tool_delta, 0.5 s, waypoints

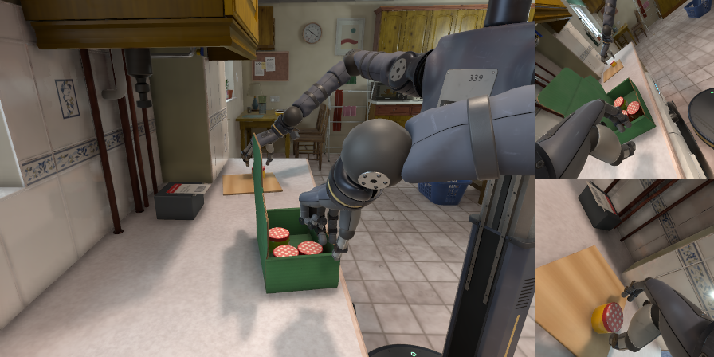R -42 324 1142, -19 94 27, -95 -11 -28, 67, tips 15 6 124, 24 88 126, 6 88 126, -10 40 66, -21 39 60. L 103 263 435, -2 99 10, 20 10 -97, 24, tips 15 -28 124, 24 -66 126, 6 -66 125, -10 -40 67, -22 -39 59. Base. Camera 1305, 0 32 95, 100 1 0

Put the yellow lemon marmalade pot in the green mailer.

R509497527500500500501t500500500i500500500m500500500r500500500l500499500 L500500499500500500501t500500500i500500500m500500500r500500500l500500500 B500500500
